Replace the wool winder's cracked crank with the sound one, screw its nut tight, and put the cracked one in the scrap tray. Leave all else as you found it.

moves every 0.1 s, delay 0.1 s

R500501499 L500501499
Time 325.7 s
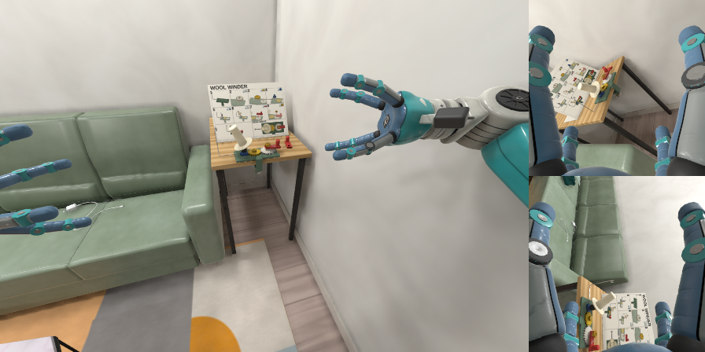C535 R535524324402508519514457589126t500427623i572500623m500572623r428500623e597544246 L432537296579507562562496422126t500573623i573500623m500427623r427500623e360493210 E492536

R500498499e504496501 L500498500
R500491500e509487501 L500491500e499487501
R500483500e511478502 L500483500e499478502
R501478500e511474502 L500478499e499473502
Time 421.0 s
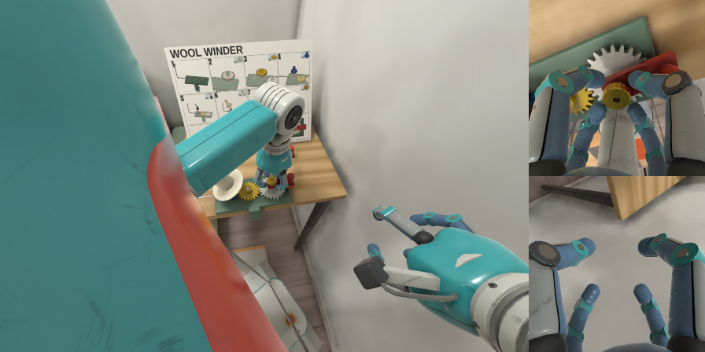C553 R550562268510576564578454543056t500465623i534500623m500534623r466500623e532544166 L510595316500600500584500554028t500520623i521500623m500479623r478500623e456543267 E554554

Lt500497498i494500497m500506497r506500497
Lt500483488i475500483m500527482r525500483
Lt500472476i461500464m500540463r539500464
L500501500500512500500t500468471i458500456m500543456r542500456
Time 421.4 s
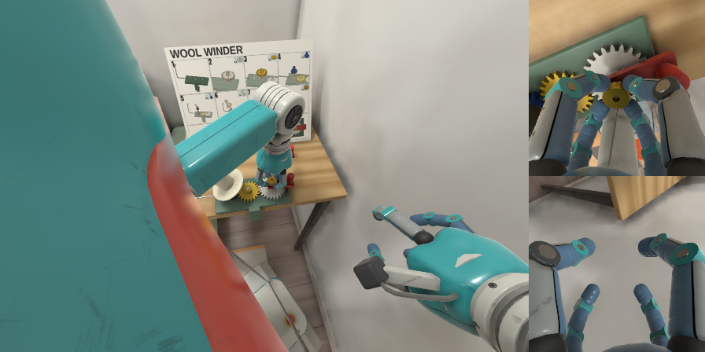C553 R550562268510576564578454543056t500465623i534500623m500534623r466500623e532544166 L510595316500600500584500554020t500516623i516500623m500482623r483500623e456543267 E554554

L500500500500533500500t500468472i458500456m500543455r542500456e493501509
L500500501499548500500
L499499501499552500500
L499499501500553499500
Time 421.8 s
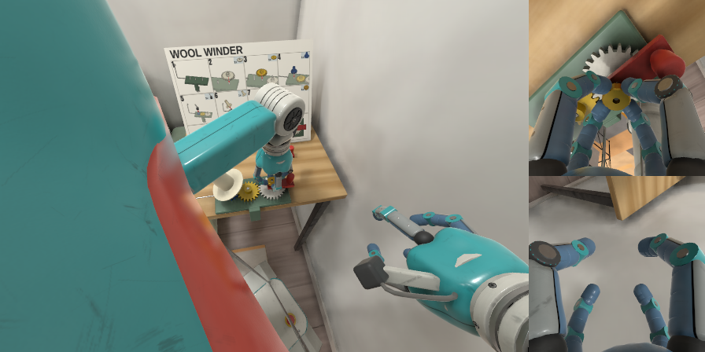C553 R550562268510576564578454543056t500465623i534500623m500534623r466500623e532544166 L510596316499600500600501505019t500515621i516500622m500483622r483500622e450544274 E554554

L499499501500554499500
L500499501500554500500e480498537
L500499502499553500500
L500499502499553499500
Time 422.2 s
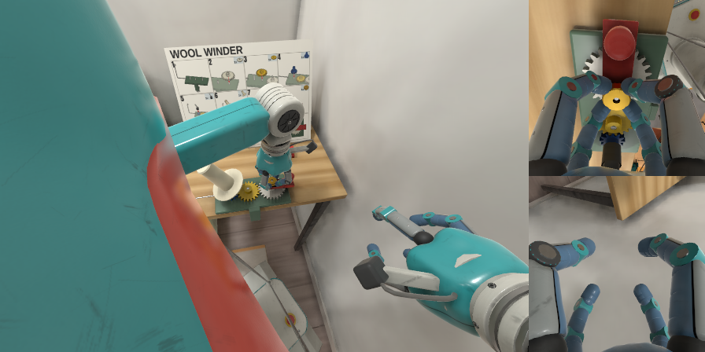C553 R550562268510576564578454543056t500465623i534500623m500534623r466500623e532544166 L510596316499600500572501431019t500515621i516500622m500483622r483500622e442543289 E554554

L500499502499553499500
L500499502500553499500
L500499502500553500500e492487539
L501499503500553500500
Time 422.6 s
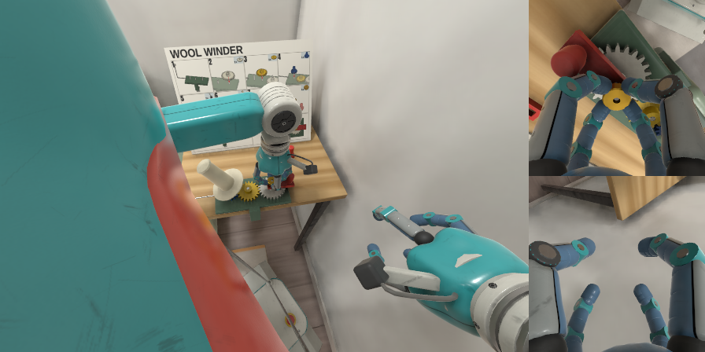C553 R550562268510576564578454543056t500465623i534500623m500534623r466500623e532544166 L510596316500600500501500400019t500515621i516500622m500483622r483500622e437539304 E554554

L501499503499553500500
L501499503499553499500
L501499503500553499500
L501499502500553499500
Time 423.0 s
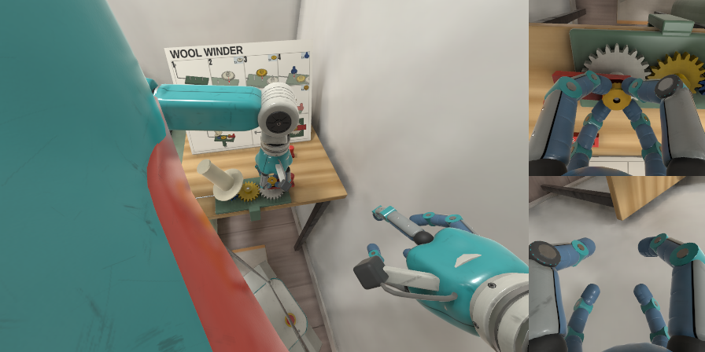C553 R550562268510576564578454543056t500465623i534500623m500534623r466500623e532544166 L509596316500600500429500430019t500515621i516500622m500483622r484500622e437533318 E554554

L502499502500553500500
L502499502500553500500
L502499502499553499500
L502499502499553499500
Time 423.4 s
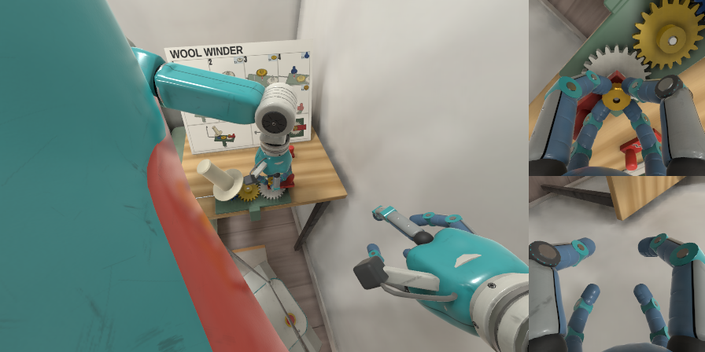C553 R550562268510576564578454543056t500465623i534500623m500534623r466500623e532544166 L509596316500600500400500502019t500515621i516500622m500483622r484500622e439526329 E554554

L502498502500553499500
L502498501500554499500
L502499501500553500500
L502499501500553500500
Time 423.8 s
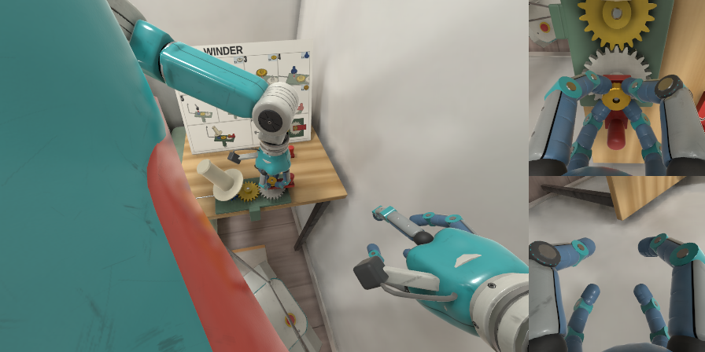C553 R550562268510576564578454543056t500465623i534500623m500534623r466500623e532544166 L509596316500600500432500573019t500515621i516500622m500483622r484500622e444519337 E554554

L502499501500553499500
L502499501500554499500
L502499500500554499500
L501499500500553499500
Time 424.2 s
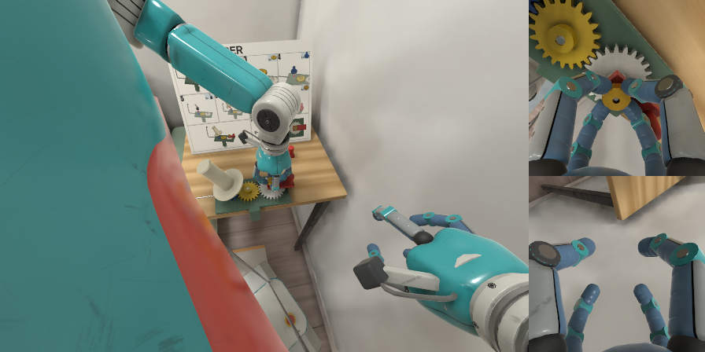C553 R550562268510576564578454543056t500465623i534500623m500534623r466500623e532544166 L509596316500600500505500600019t500515621i516500622m500483622r484500622e449512344 E554554

L501499500500553499500
L501499500500553500500
L501499500500553500500
L501499500499553499500
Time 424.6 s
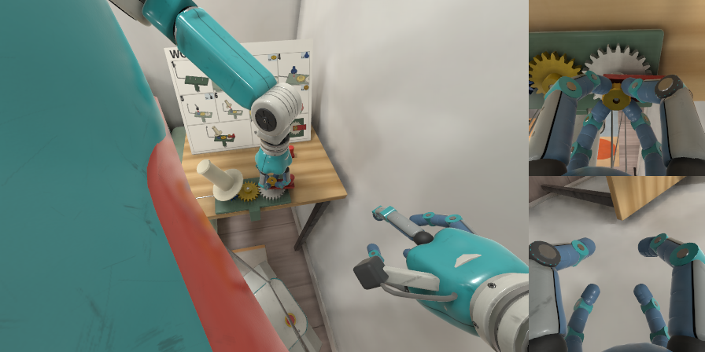C553 R550562268510576564578454543056t500465623i534500623m500534623r466500623e532544166 L509596316500600500575500566019t500515621i516500622m500483622r484500622e456505348 E554554

L500499500499553499500
L500499500500541500500
L500499500500521500500
hold
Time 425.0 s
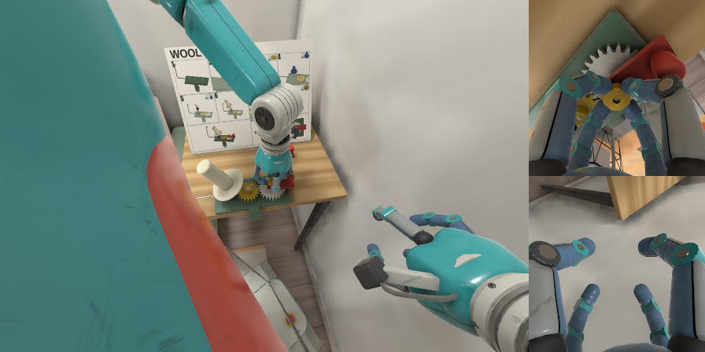C553 R550562268510576564578454543056t500465623i534500623m500534623r466500623e532544166 L509596316499600500600501507019t500515621i516500622m500483622r483500622e461501350 E554554

hold
L500499500500511500500
L500499500500520500500
L500499500500516499500
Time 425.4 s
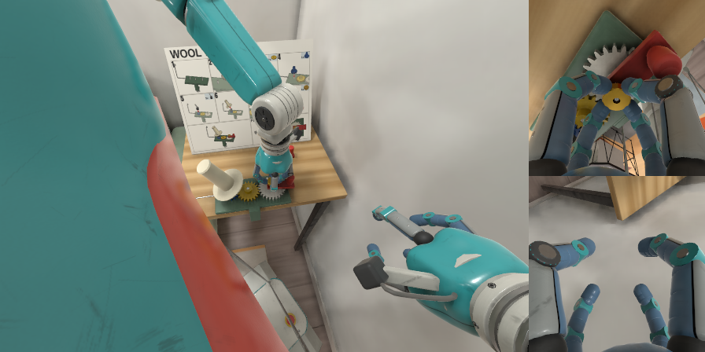C553 R550562268510576564578454543056t500465623i534500623m500534623r466500623e532544166 L509596316499600500600501496019t500515621i516500622m500483622r483500622e462500350 E554554

Lt500470475
Lt500472477i461500460m500544454r544500456
hold
Lt500478484i468500472m499539468r538500469
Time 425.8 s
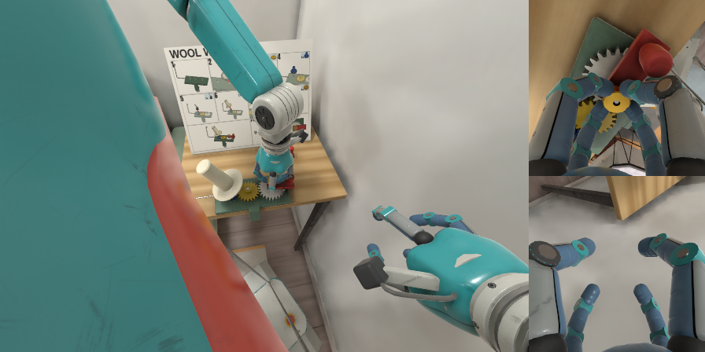C553 R550562268510576564578454543056t500465623i534500623m500534623r466500623e532544166 L510596317500600500599500487019t500513620i513500621m500481622r482500622e462499350 E554554

Lt500492496i487500493m500516493r516500493
L498498498t500501500i501500500m500500501r500500501
Lt500502500i502500500m500499500r499500500
L498498498t500503499i502500499m500498499r498500499
L498498499t500503499i502500499m500498499r497500499
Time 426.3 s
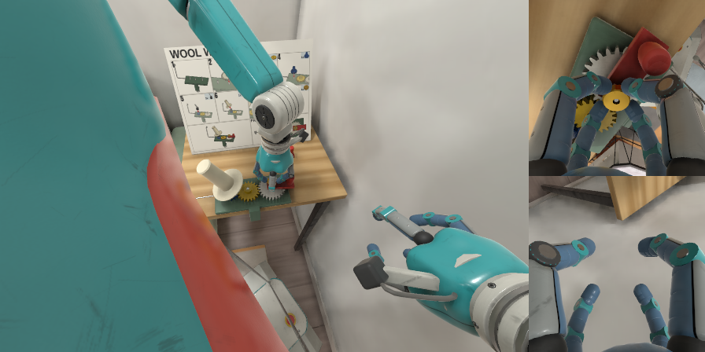C553 R550562268510576564578454543056t500465623i534500623m500534623r466500623e532544166 L510596317500600500599500486024t500516621i517500622m500479624r479500623e462499351 E554554

L499497499m500498499
L499488499
L501478501502499500500
L506477510507492499500t500503501i504500501
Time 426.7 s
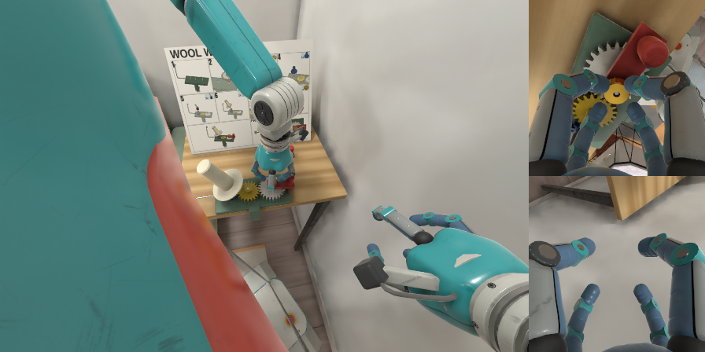C553 R550562268510576564578454543056t500465623i534500623m500534623r466500623e532544166 L509591316500600500599500486028t500519620i518500621m500477622r477500623e462495352 E554554

L511481520513483498500t500504503i505500502m500499501r499500501
L515492528519476496500t500505503i505500502
L518501532523472494500
L519506534524471491500i502500501r499500500
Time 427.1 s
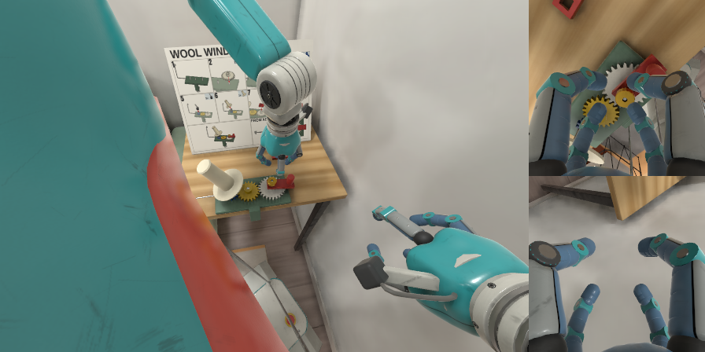C553 R550562268510576564578454543056t500465623i534500623m500534623r466500623e532544166 L515585327502597523599495514034t500523623i523500623m500476623r476500623e465497351 E554554

L520506535524472488500t500501500
L518506533523475486500t500501500i501500500
L515506529520479486500i501500500
L511504521515485489500
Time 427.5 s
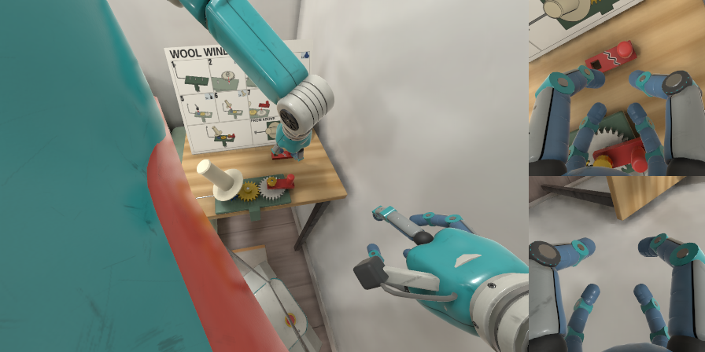C553 R550562268510576564578454543056t500465623i534500623m500534623r466500623e532544166 L523586342503583555583467545035t500524623i524500623m500476623r475500623e470505346 E554554

L507503512509491493500
L503502505504496496500
hold
hold
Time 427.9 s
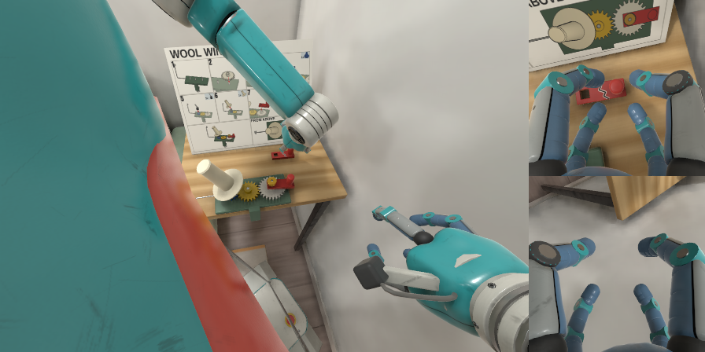C553 R550562268510576564578454543056t500465623i534500623m500534623r466500623e532544166 L526587347504576565573454550036t500525623i524500623m500476623r475500623e471507344 E554554

hold
L500512503
L500522506
L501527507
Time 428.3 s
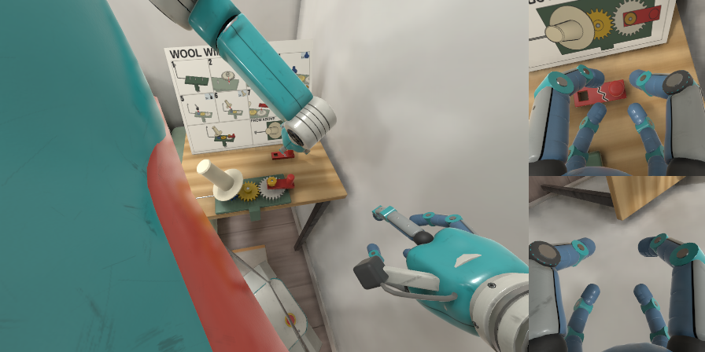C553 R550562268510576564578454543056t500465623i534500623m500534623r466500623e532544166 L526591349504576565574454550036t500525623i524500623m500476623r475500623e472509342 E554554

L501528507
L500524505500500500500
L499517503
L499509501
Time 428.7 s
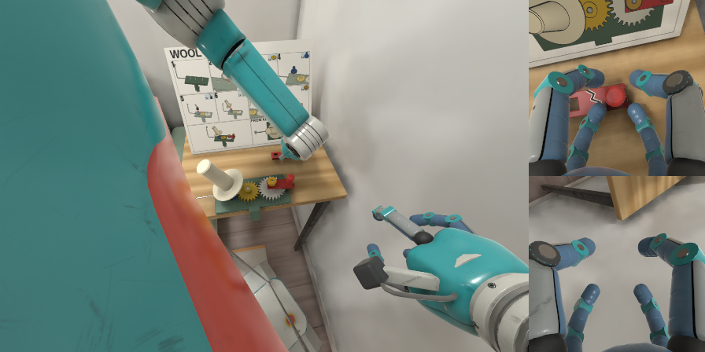C553 R550562268510576564578454543056t500465623i534500623m500534623r466500623e532544166 L526601351504576565574454550036t500525623i524500623m500476623r475500623e473514338 E554554

hold
L500502500m500499500
hold
Lm500498501
Lm500497501
Lt500493500i493500500m500505501r507500500
Lt500488500i488500500m500511501r512500500
